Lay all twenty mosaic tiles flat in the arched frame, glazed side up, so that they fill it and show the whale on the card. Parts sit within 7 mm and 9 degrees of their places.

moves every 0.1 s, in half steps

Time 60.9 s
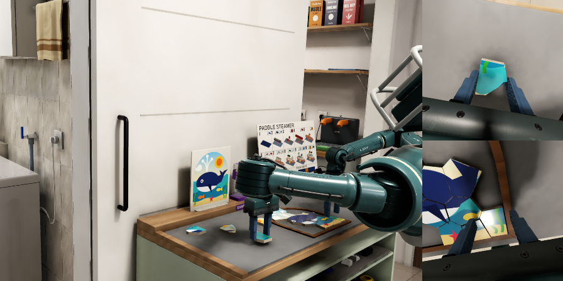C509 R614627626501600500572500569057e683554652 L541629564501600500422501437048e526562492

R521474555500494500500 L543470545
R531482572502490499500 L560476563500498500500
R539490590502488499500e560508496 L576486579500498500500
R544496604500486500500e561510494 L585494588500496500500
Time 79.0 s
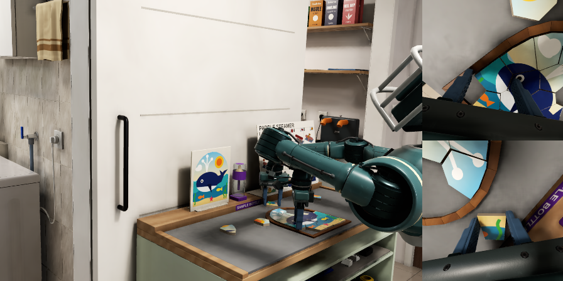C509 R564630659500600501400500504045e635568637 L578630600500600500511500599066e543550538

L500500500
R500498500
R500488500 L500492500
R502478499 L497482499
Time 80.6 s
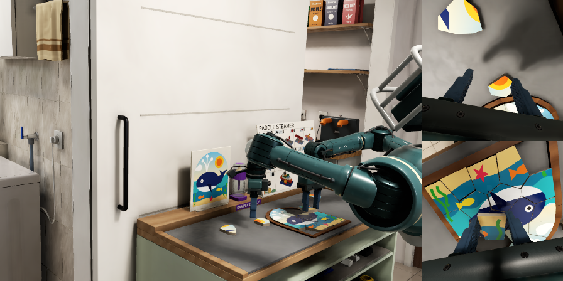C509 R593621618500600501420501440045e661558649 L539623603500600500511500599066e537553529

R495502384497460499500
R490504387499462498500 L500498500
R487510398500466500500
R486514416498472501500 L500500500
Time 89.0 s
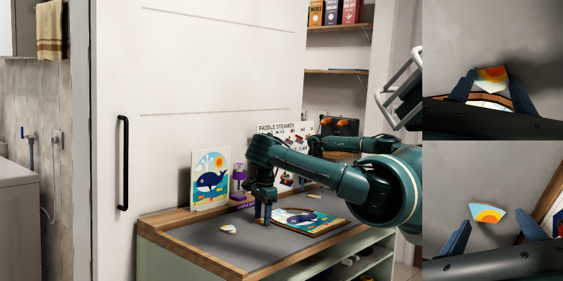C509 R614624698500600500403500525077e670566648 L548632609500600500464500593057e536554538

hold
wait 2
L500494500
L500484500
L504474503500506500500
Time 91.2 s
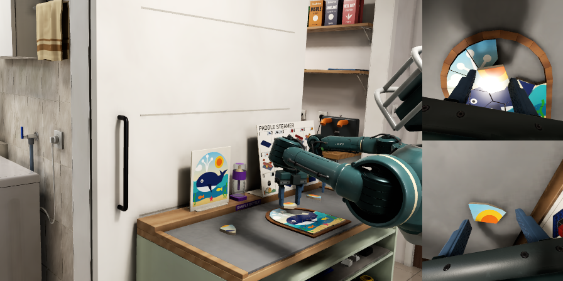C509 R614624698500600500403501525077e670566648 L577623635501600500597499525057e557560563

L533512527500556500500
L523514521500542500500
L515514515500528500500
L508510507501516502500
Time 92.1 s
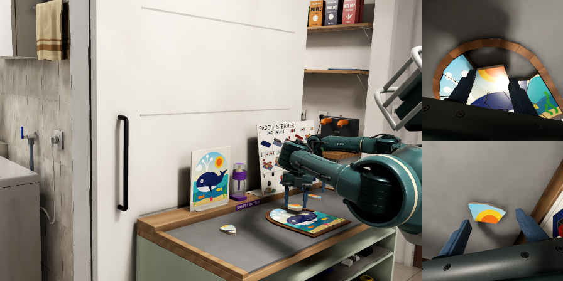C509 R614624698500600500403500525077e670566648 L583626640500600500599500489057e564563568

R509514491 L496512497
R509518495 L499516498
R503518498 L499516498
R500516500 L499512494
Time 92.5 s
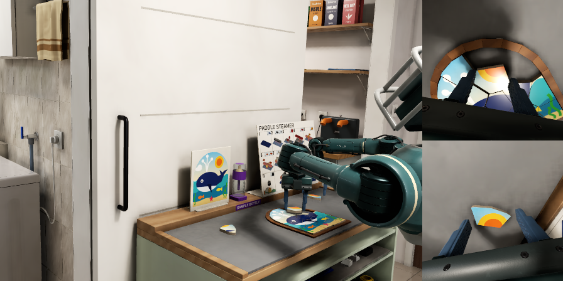C509 R615628696500600500403500525077e672567649 L583629640500600500599500489057e563565568

R500514500 L498508488
R500510500 L498502488
R500508500 L498500492
R500504500 L498500497
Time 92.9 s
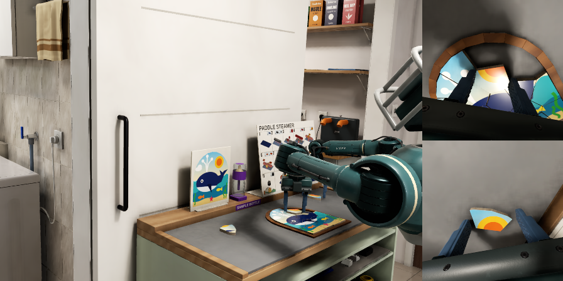C509 R615630696501600500403501525077e672568649 L582630637500600500599500489057e561565566

R500502500500500500483 L499502498500500500510
L500500500500500500505
hold
hold
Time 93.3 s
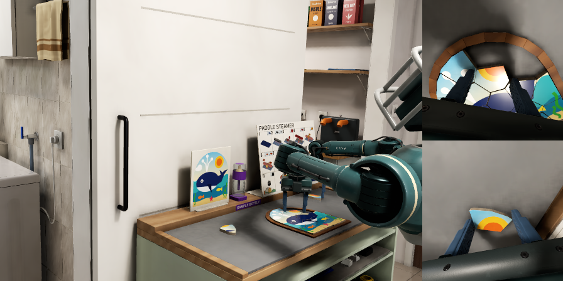C509 R615630696501600500403501525064e672568649 L582630637500600500599500489062e561565566

hold
R499490498 L500492500
R499478498500502500500 L498482497500500500504
R494468494500510500500 L487472489500498500500e486478487
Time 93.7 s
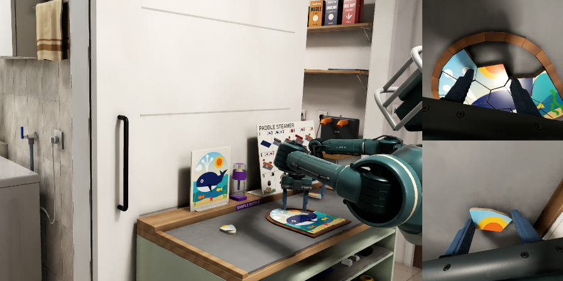C509 R615628696500600500404501527064e672567649 L582628637500600500599500489066e560564566

R489466485500520500500 L472468479500496500500e474472478
R480470472500536500500 L449472462500494500500
R473478460500550500500 L431482447500492500500
R466488450500562500500 L413492434500490500500
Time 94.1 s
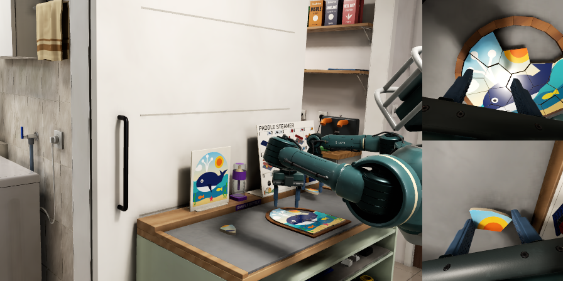C509 R611622690501600500415501553064e672564649 L570623628500600500600500495066e551559558

R461494446499570503500 L402498426500488500500
R459500443499576503500 L394500421500488500500
R458500441498576501500 L396500420500488500500
R459500443498576501500 L397500422498488501500
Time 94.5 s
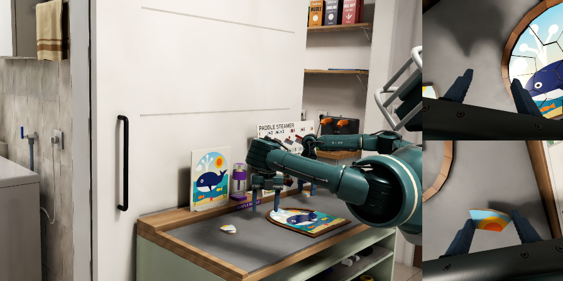C509 R602622678501600500455501589064e670562648 L548623611500600501600500504066e536557540

R460498444500576500500 L398500424498488501500
R459500443500578500500e476486490 L394502421500488500500e466498418
R458500441499578503500e474484490 L397506422499490498500
R459498443499576503500 L411510431499490498500
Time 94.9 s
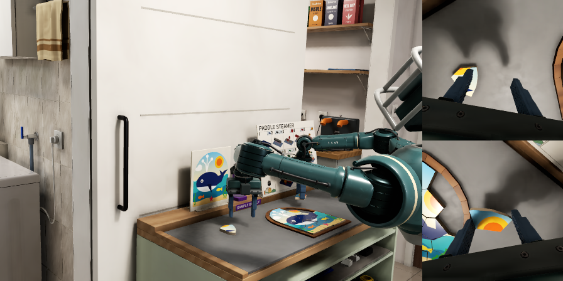C509 R594622667500600500503500600064e665560646 L529623597501600500599499511066e529558522

R459500443498576501500 L427514442498492501500
R459500443500576500500 L448514460498494501500
R462504444500574500500 L469512478
R466510450498568501500 L485508490500498500500
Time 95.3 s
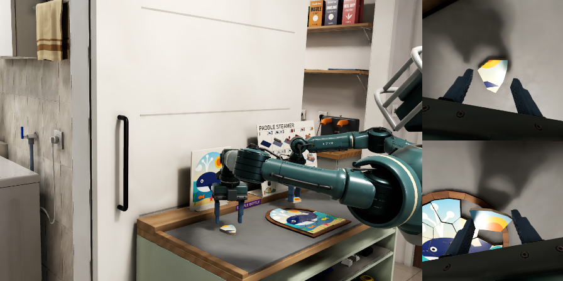C509 R584622654501600500560500580064e658558643 L517626588501600500599499515066e527560514

R470514459498556501500
R480514472500538500500
R489512483500524500500
hold
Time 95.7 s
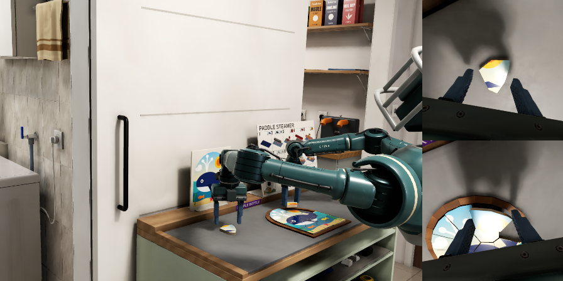C509 R581625649501600500577500563064e654559641 L517626587501600500599499516066e527560514

hold
hold
hold
R499506503 L500506500
R501512506 L501514502
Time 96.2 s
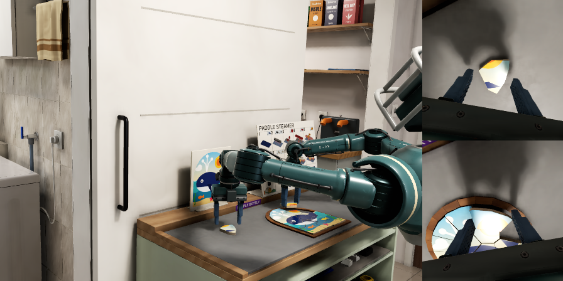C509 R581626649501600500578500562064e654560641 L517627588501600500599499516066e527560514

R502516503 L501520502
R501514502 L500518500
R499508498 L499516498
R498504497 L500512500
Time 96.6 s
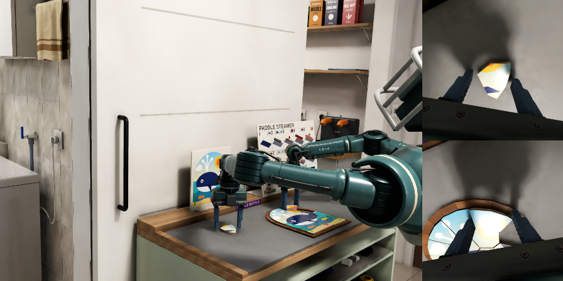C509 R581628649500600500578500563064e653561641 L517631588501600500599499516066e526562514

R498504497 L500508500
R500506496500500500510 L500504500500500500482
R501504497500500500506
R500502500
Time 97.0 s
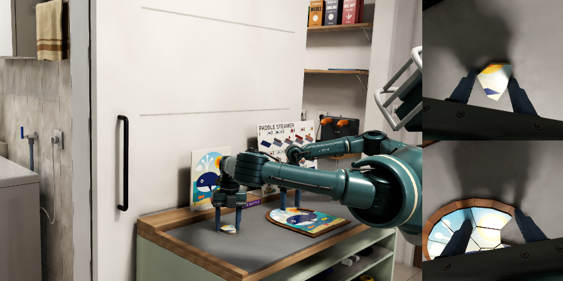C509 R580629648500600500578500563070e653561641 L517632588501600500599499516053e526562515

hold
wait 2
R500498500 L500498500
R500490500 L500488500
R501482502500500500540 L501478502
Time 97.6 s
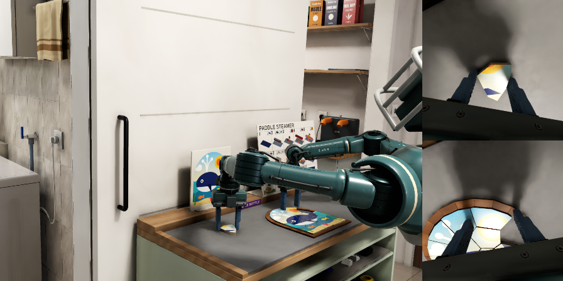C509 R580628649501600500578500563070e653561641 L517631588501600500599499516052e526562514

R509474511 L513470511501496502500
R519470526 L528466521501490502500
R535472547 L551470538500482500500
R548478562 L570476552500474500500e516478553
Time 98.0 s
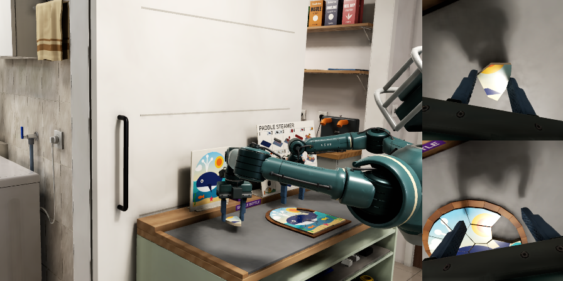C509 R584622654500600500578500563100e657558642 L523624592500600500597500523052e527559518

R560476579 L587488566500468500500e523478565
R567470591 L598494574500462500500
R570464594502500499500 L604500575500460500500
R571458595 L606500579500460500500
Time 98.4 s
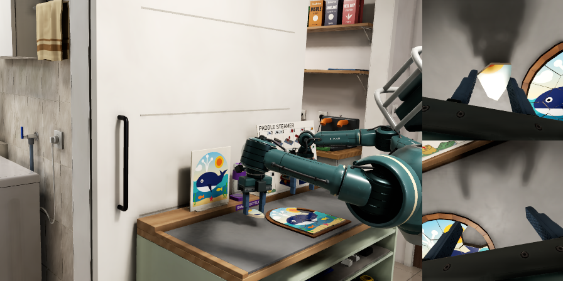C509 R598616672500600500578500563110e668557646 L543623607500600500588500547052e533556533

R571456595 L605500577502462499500
R569458595 L605498577502462499500
R559464582 L602498576502460499500
R550470566 L602500576500460500500
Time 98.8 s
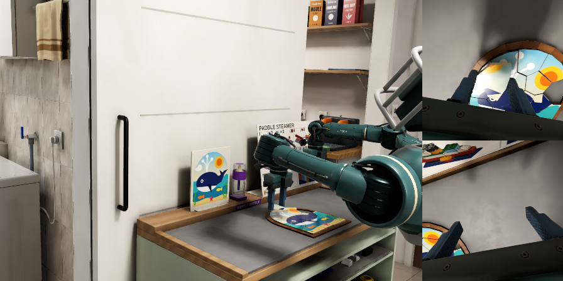C509 R611609689500600499578500563110e673555648 L562623621500600500574500568052e545556552

R535480547 L602502576500462500500
R521488530 L601504574500462500500
R509496511502500499500 L590508567502466499500
L573514553502472499500
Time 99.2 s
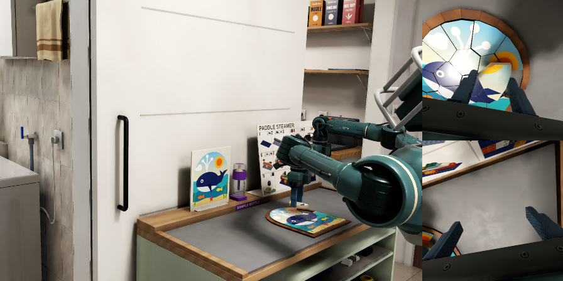C509 R618605698500600499578500563110e673555647 L585624639500600499549501587052e564559568

L551514538502480499500
R498500501 L531512522500488500500
L513506511
hold
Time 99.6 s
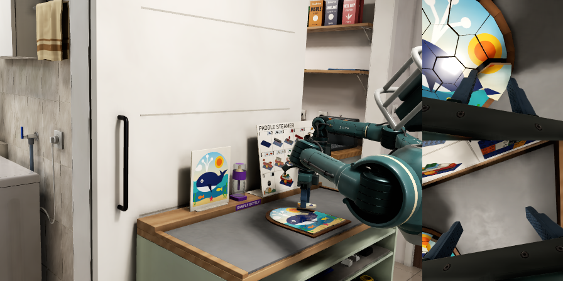C509 R618605698500600500578500563110e673555647 L593626645501600499540500592052e574562573

hold
hold
L500508500
L498516501
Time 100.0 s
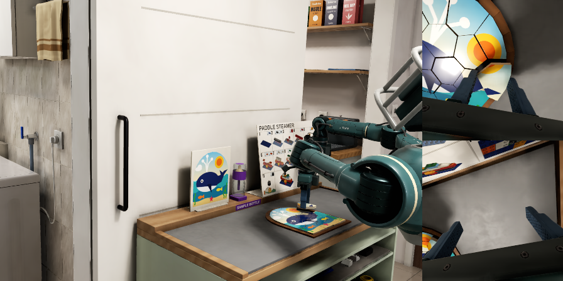C509 R618605698500600500578500563110e673555647 L593627645501600500540500592052e574563573

L498518501
L500514500
L498508497
L496502493
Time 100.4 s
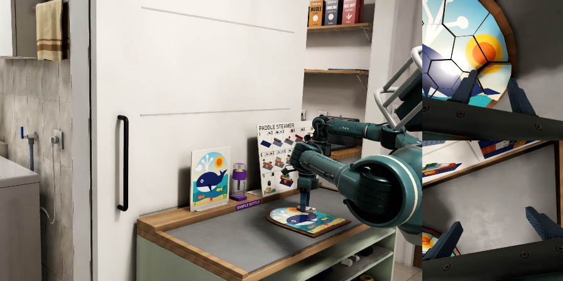C509 R618605698500600500578500563110e673555647 L593630644501600499540500592052e574564573

L496500493
L497498495
L498502497
L499504498
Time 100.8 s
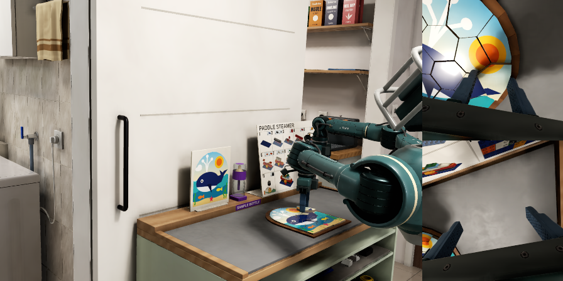C509 R618605698500600500578500563110e673555647 L592630643501600500540500592052e572564572

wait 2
L500500500
hold
L500500500501498502510
L500500500501498502506
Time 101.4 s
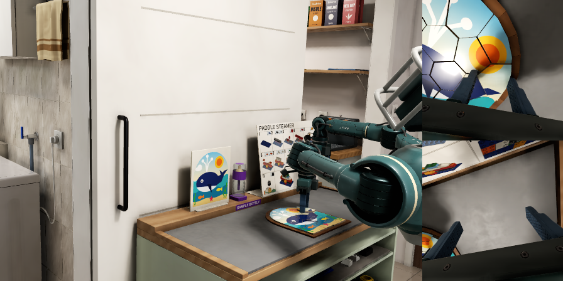C509 R618605698500600500578500563110e673555647 L592630643500600500540500592056e572564572

L500498500
L500492500
L499482498500500500540
L492472490500502500540
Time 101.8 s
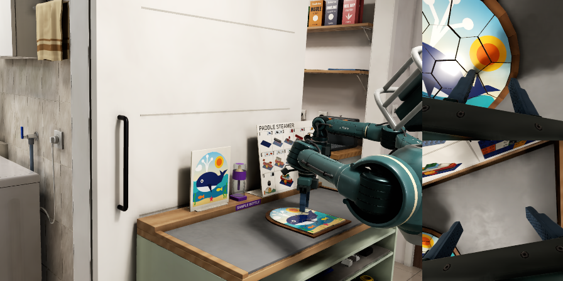C509 R618605698500600500578500563110e673555647 L592629643500600500539500592058e571563572

L479468479500504500540
L463466463500506500539
L450464448499508498500e435456454
L439452436499508498500e427452440
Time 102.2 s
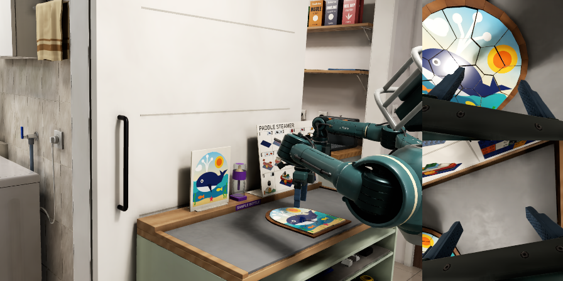C509 R618605698500600500578500563110e673555647 L587622637500600500543500590093e561556565

L430440427500510500500
L428434424500510500500
L427434422500510500500
L428434421498512501500
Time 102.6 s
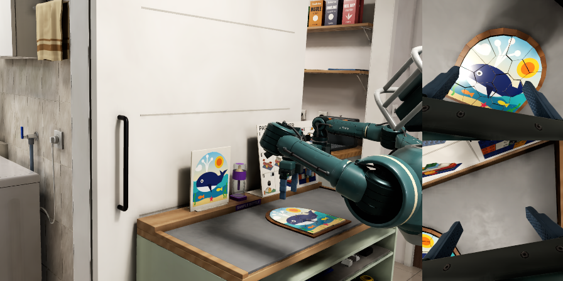C509 R618605698500600500578500563110e673555647 L570608620500600501550499587109e546547548

L430436424497512499500
L435442433497510499500
L447454445498508501500
L464466460
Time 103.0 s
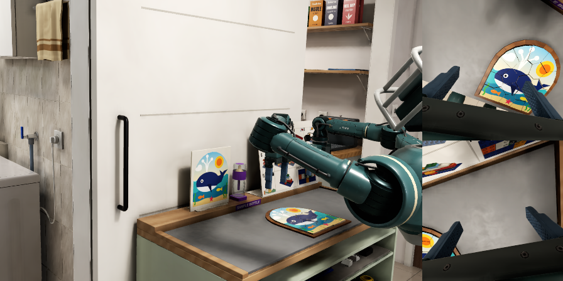C509 R618605698500600500578500563110e673555647 L557596605500600500556500583109e538542533

L479480475500502500500
L490492490
L496498497
hold
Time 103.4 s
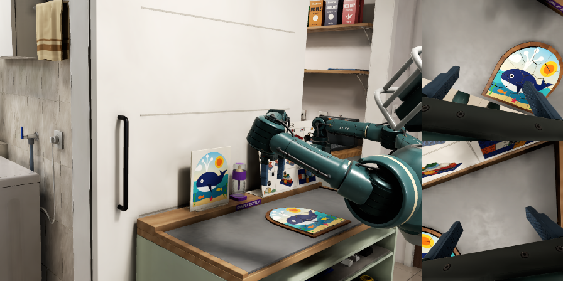C509 R618605698500600500578500563110e673555647 L554593602500600501557499582109e536541529

L500500500
hold
hold
hold
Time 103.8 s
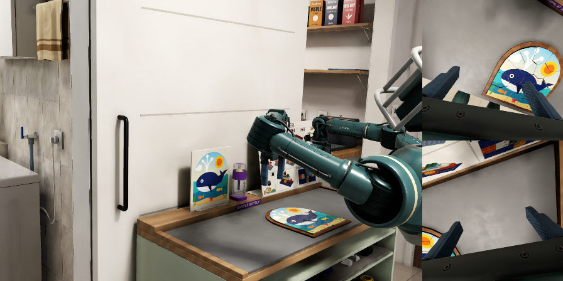C509 R618605698500600500578500563110e673555647 L554593602500600500557500582109e536541529

hold
hold
hold
hold
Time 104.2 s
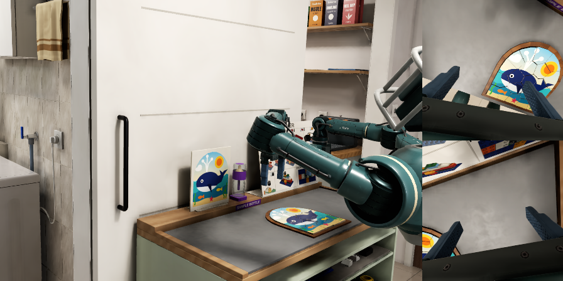C509 R618605698500600500578500563110e673555647 L554593602500600500557500582109e536541529

done
